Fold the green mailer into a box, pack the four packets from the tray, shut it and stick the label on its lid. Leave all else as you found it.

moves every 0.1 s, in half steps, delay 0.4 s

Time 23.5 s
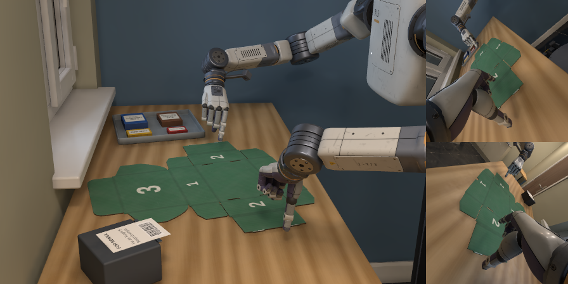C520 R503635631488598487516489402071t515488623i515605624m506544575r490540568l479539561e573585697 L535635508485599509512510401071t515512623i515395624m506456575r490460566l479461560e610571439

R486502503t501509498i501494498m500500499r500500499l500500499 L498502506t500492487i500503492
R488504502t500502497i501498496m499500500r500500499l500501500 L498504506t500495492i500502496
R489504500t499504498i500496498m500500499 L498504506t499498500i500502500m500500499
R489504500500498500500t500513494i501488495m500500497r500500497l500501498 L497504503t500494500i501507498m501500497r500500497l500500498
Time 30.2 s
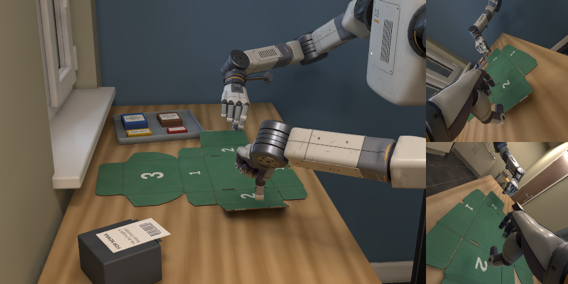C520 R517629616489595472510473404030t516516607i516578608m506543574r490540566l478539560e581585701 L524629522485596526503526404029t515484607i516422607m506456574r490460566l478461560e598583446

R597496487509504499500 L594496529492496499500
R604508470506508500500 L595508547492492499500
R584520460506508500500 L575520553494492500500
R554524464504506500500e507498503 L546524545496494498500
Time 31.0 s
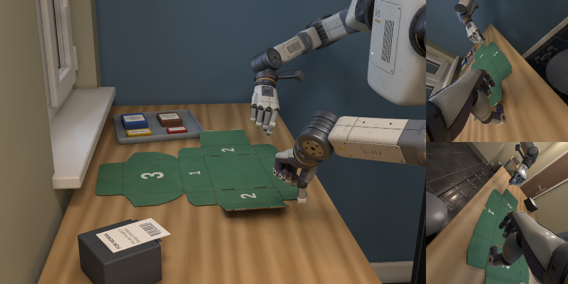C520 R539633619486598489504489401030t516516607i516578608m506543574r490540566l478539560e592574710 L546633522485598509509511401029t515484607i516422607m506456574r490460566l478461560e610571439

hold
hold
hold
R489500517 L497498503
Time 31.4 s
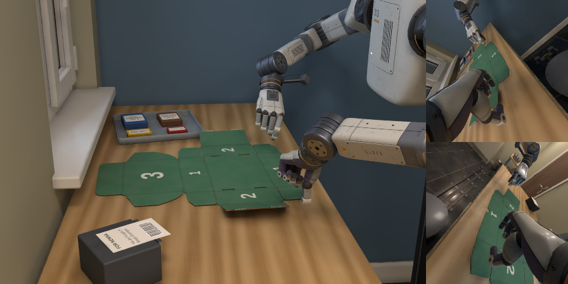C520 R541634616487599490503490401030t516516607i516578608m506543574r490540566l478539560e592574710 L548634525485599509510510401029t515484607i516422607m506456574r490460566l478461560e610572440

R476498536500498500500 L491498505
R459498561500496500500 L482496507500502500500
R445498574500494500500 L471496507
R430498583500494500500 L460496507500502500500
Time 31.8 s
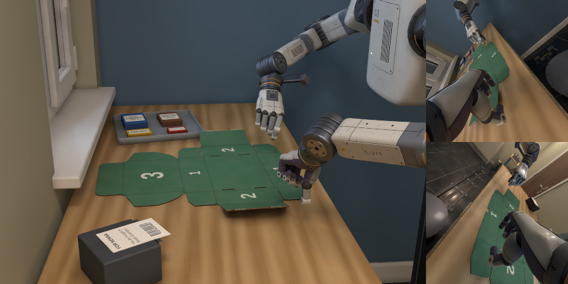C520 R541634616487599490503490401030t516516607i516578608m506543574r490540566l478539560e592574710 L547635525485599509510510401029t515484607i516422607m506456574r490460566l478461560e610572440

R423496580500494500500 L451498503500502500500
R414498574500494500500 L444498500
R409502566500494500500 L437502495500502500500
R412512554 L433512483500502500500e459520520
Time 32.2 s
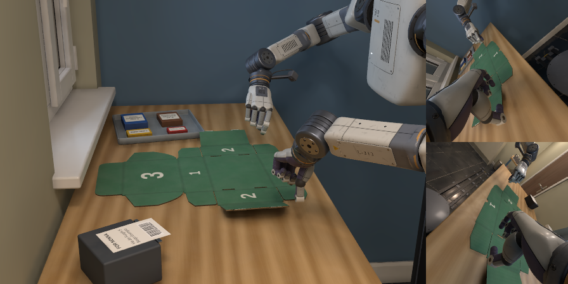C520 R533634628487599489506490401030t516516607i516578608m506543574r490540566l478539560e592571711 L543634526485599509509510401029t515484607i516422607m506456574r490460566l478461560e607575441

R421522538500498500500 L437522475
R447534517502498501500 L455526483
R472536499 L474524500
R494526493 L490514509
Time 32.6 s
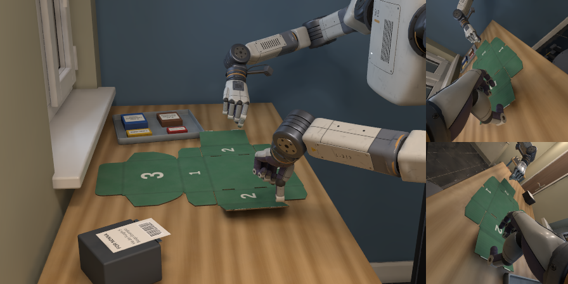C520 R516634643487598488510489401030t516516607i516578608m506543574r490540566l478539560e588574709 L532634526486599509508510401029t515484607i516422607m506456574r490460566l478461560e601581444

L498506506
hold
R500500500
hold
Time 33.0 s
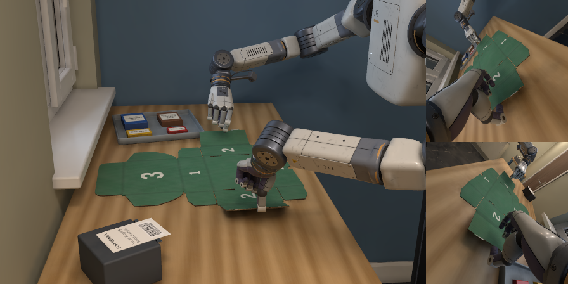C520 R507640646488599488511489401030t516516607i516578608m506543574r490540566l478539560e581581704 L524639524486599509508511401029t515484607i516422607m506456574r490460566l478461560e595584448

hold
R501504492 L498506504
R502506486 L498514510
R503506484 L497514512
R502502486 L498506510
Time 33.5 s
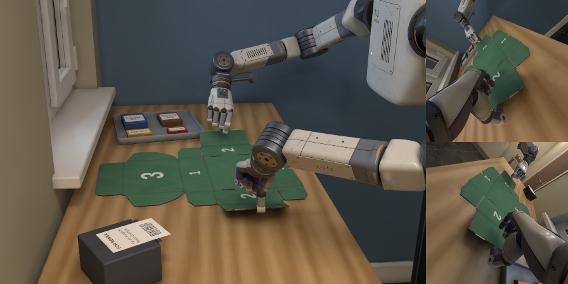C520 R507640646487599488511490401030t516516607i516578608m506543574r490540566l478539560e581581703 L524639524486599509508510401029t515484607i516422607m506456574r490460566l478461560e595585448

R504494486 L498496510
R506486481 L498490510
R515486465t500503499 L499490491
R524492447498502499500 L502492468502502501500
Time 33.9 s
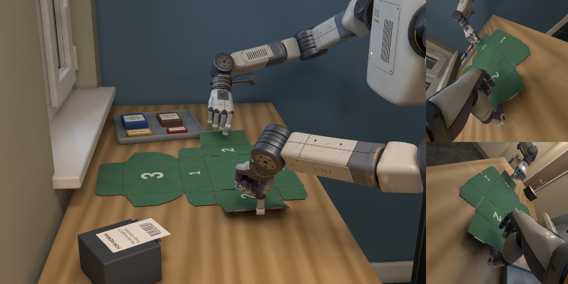C520 R507641644487599489511490401031t516515607i516578608m506543574r490540566l478539560e581582703 L524641526486599509508510401030t516484607i516422607m506456574r490460566l478461560e594586449

R534498434t500504499 L504496450502504501500t500497499
R538500431498502499500t500504499e502500501 L505498448
R534500434498502499500t500505499 L503498451500504500500t500496499
R530500443 L504498460
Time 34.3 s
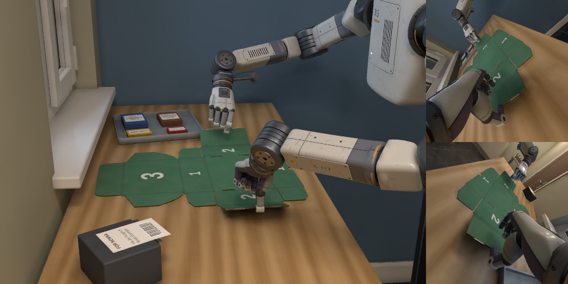C520 R509639640487599489511491401032t516513608i516578608m506543574r490540566l478539560e581581703 L523639525486599509508510401032t516486608i516422607m506456574r490460566l478461560e594586449

R519502460t500505498 L501500477
R512504477 Lt500496498
Rt501505498
hold
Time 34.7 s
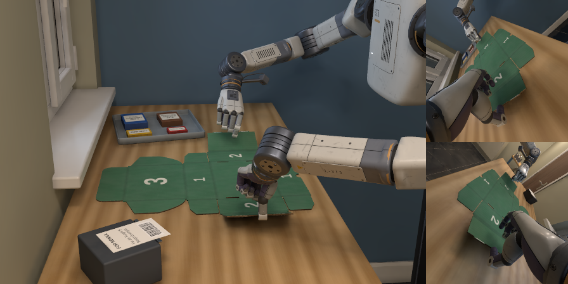C520 R514638631487599490509491401032t516514607i516578608m506543574r490540566l478539560e582581703 L524638515485598509506510401032t516486608i516422607m506456574r490460566l478461560e598582446

Lt500496498
Lt499496499
hold
Rt501503499 Lt499497499
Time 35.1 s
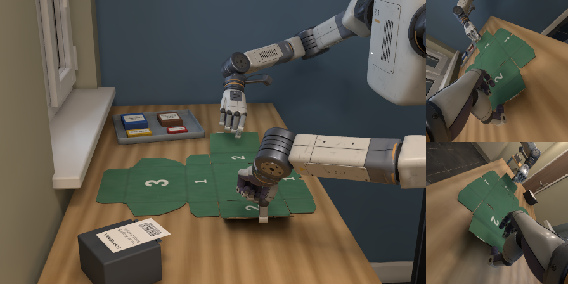C520 R516637627486599490509491401029t516516607i516578608m506543574r490540566l478539560e582581703 L524638511485598509506509401030t516484607i516422607m506456574r490460566l478461560e600580445

R503498484494500498500 L500494515505502498500
R503484477490500498500 L498480525509502499500
R502476468488498497500t501502500 L497472533513504499500
R505474463487498499500 L496472540515504500500
R504480460486498498500 L495478542515504500500
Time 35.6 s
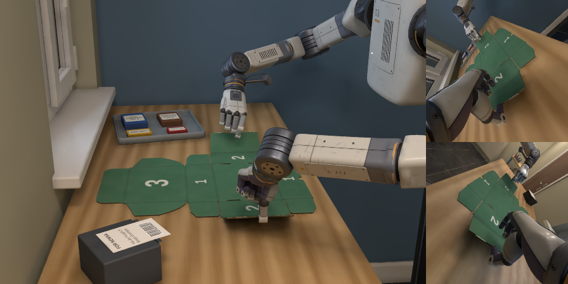C520 R516637627486599489509491401029t516517607i516578608m506543574r490540566l478539560e582581703 L524638511485599508506509401030t516484607i516422607m506456574r490460566l478461560e600580445

R503484462486498498500 L496484540513502501500
R503494473488498497500 L496494529511502500500t500499500
R500500485t501501500 L497502518t500501500
hold
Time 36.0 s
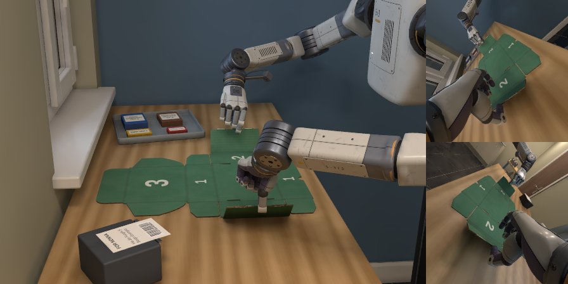C520 R516632623487598484509485402029t516517607i516578608m506543574r490540566l478539560e581581703 L524632515485598515504516401029t516483607i516422607m506456574r490460566l478461560e599580445

Rt501500500 Lt500502501
Lt500503501
Rt501499500
Lt500503501
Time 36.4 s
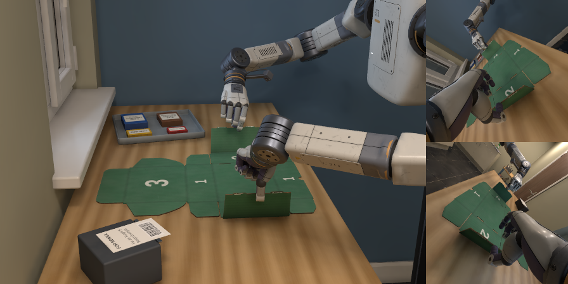C520 R517629618488597477510478403028t516518607i516578608m506543574r490540566l478539560e580583702 L524629521485597521503521402027t516481606i516422607m506456574r490460566l478461560e598582446

hold
Rt500499500
hold
R499502497 L500510506
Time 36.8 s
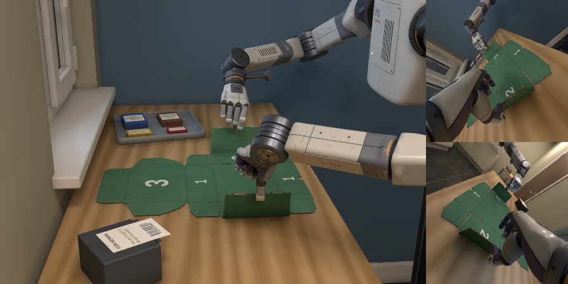C520 R517629617488597477510478403028t516517607i516578608m506543574r490540566l478539560e580583702 L523629521485597521503522402029t516483606i516422607m506456574r490460566l478461560e598582446

R500498478492498499500 L499504523511502500500
R503494458481498499500 L498498547522504500500
R504496445475496498500t499500500 L496502561528504501500e490532519
R504502450477498497500 L496510557526504500500t500501500
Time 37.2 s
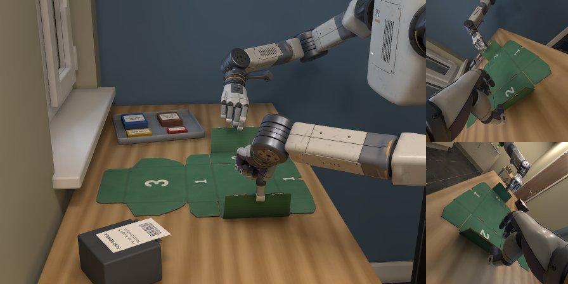C520 R517629617488596477510478403030t517516607i516578608m506543574r490540566l478539560e580583702 L524628521485597521503521402030t516484607i516422607m506456574r490460566l478461560e598582446

R498500484492500499500 L497512516509502499500
R495496528510502502500 L502508470492498499500
R492500566523502503500 L504510430478496500500t501503501
R495512578525504502500 L508514419477496499500
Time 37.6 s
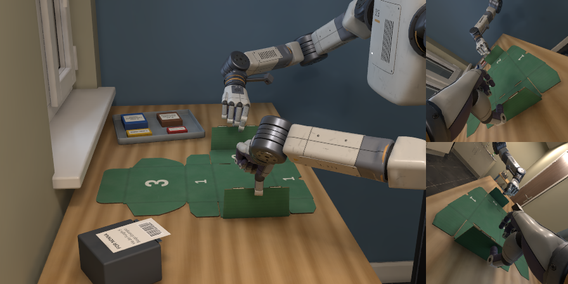C520 R517628612489595469511470405030t516516607i516578608m506543574r490540566l478539560e580587699 L523627526485595528502529404030t515484607i516422607m506456574r490460566l478461560e596585448

R498518571523504501500 L510516430477498497500
R508516549519502501500 L515516454481498499500
R537504525514502502500 L542504483486498498500t500499499
R571494506511502500500e537452535 L572494504489498500500
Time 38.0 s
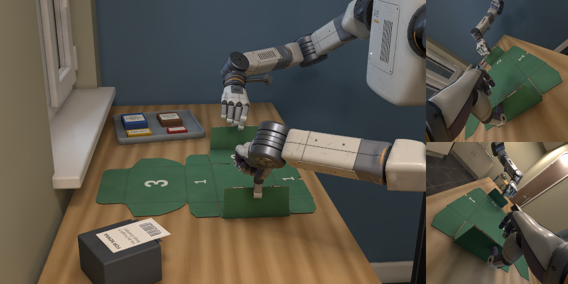C520 R517628613489595469511471405030t516516607i516578608m506543574r490540566l478539560e580586700 L523629525485595529502529404031t515485607i516422607m506456574r490460566l478461560e597584447

R599496486508504501500 L596496530492496499500
R606510469508508501500 L598510550492492499500
R586522460506508500500 L577522554494490500500
R552522464503506499500 L546522545
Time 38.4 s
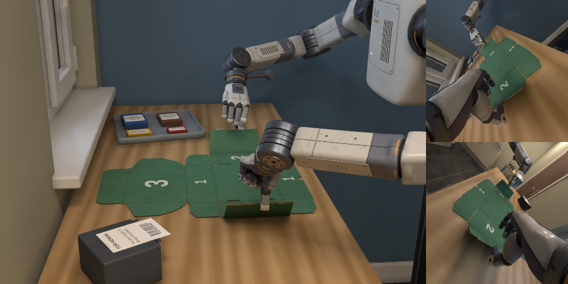C520 R519631624487598482509483402030t516516607i516578608m506543574r490540566l478539560e584580705 L527631515486598516504517401031t516485607i516422607m506456574r490460566l478461560e602578443

R523516477501504498500 L519516527
L506508511
hold
R500500500 L502500501500498500500
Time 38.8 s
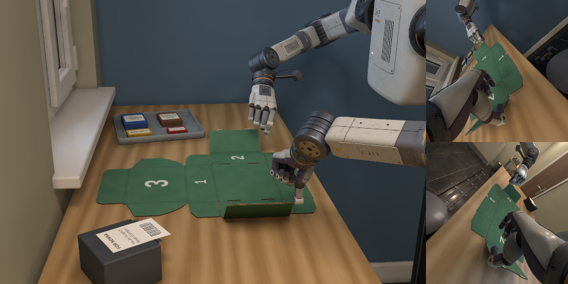C520 R538632620486598489505489401030t516516607i516578608m506543574r490540566l478539560e591573710 L545632522485598509509511401030t516484607i516422607m506456574r490460566l478461560e610572439

L500500500
hold
hold
hold
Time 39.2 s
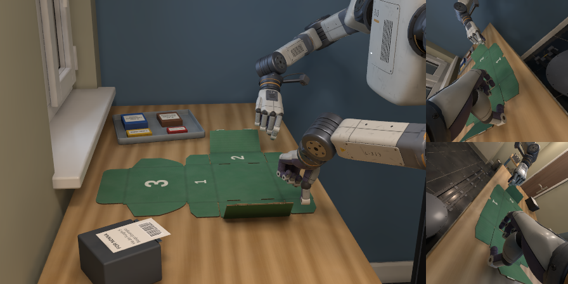C520 R541634617487599489503490401030t516516607i516578608m506543574r490540566l478539560e592574710 L547634525485598509510511401030t516484607i516422607m506456574r490460566l478461560e610573440

R499524491 L499524508
R499546482 L499546517
R500556478500498500500 L499556523
R499548482 L497548518
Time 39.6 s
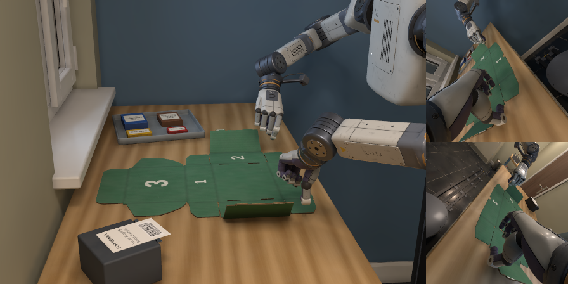C520 R541634617487599489503490401030t516516607i516578608m506543574r490540566l478539560e592574710 L547635525485598509511511401030t516484607i516422607m506456574r490460566l478461560e610573440

R500538489 L499538513
R500530494 L500528504
R502518496 L501516503
R502508496 L501508503
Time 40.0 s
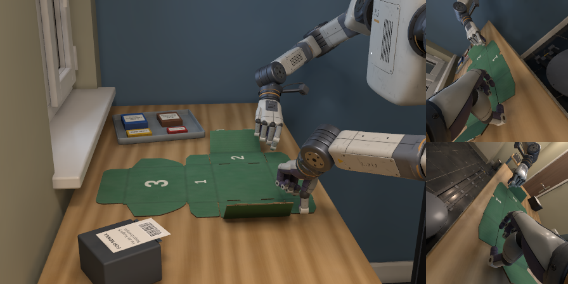C520 R541641614487599489503490401030t516516607i516578608m506543574r490540566l478539560e591579707 L547641528485598509511511401030t516484607i516422607m506456574r490460566l478461560e609578442

R500508489t501500500 L498508510
R501506483 L497508516501500498500e489510506
R501506481t502500500 L498508521
R502504486 L497506516
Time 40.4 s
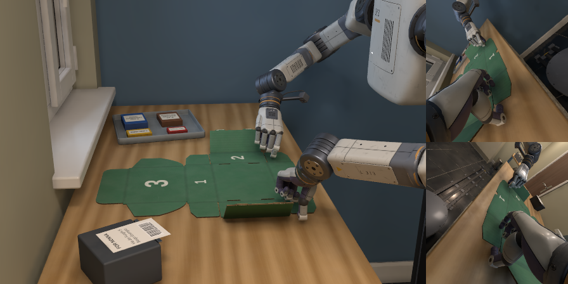C520 R541646613486598489504490401030t515516607i516578608m506543574r490540566l478539560e590583705 L547646529485598509511510401030t515484607i516422607m506456574r490460566l478461560e608582444

R501496487 L499496513
R502484490 L500486511t501498500
R502470490t502503499 L500472511
R503464488 L502464512t500496498
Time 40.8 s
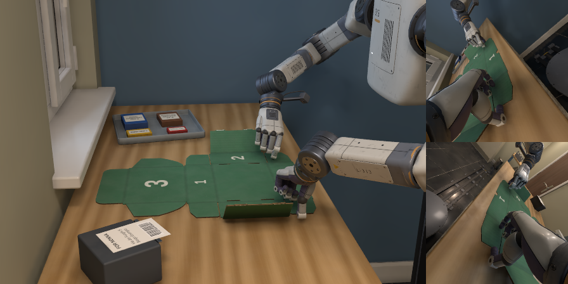C520 R541646611486599490504491401031t515515607i516578608m506543574r490540566l478539560e589585704 L547646531485599507511509401031t515485607i516422607m506456574r490460566l478461560e607583444

R503472488t500505498 L502472512t499495497
Rt499505498 L502486510t499494497
Rt499506498
Rt499506497 Lt499494497
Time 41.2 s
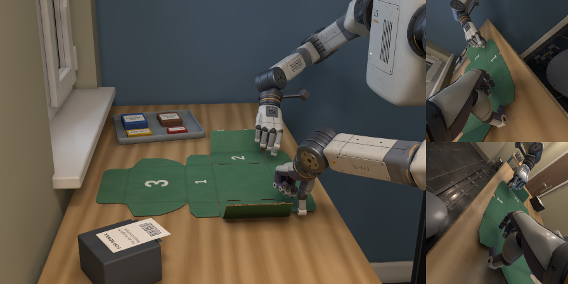C520 R540643610486599490504490401033t517513608i516578608m506543574r490540566l478539560e589584705 L546643532486599508511510401033t517487609i516422607m506456574r490460566l478461560e606582444

Rt498507497 Lt499494497
hold
Rt498507497 Lt499494496
R502498490t498506496 L500498511
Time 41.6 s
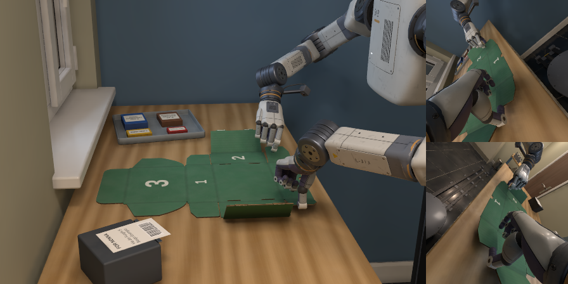C520 R541641609486599490504490401032t518513608i516578608m506543574r490540566l478539560e588583705 L547641532485599508511510401032t516486608i516422607m506456574r490460566l478461560e606581444

R504482480494500500500t497507496 L499482519504502500500t499494496
R508460466490500498500 L498460532508502501500
R509446447484498497500 L497448549516504503500
R510450435479496498500 L496452561523504501500
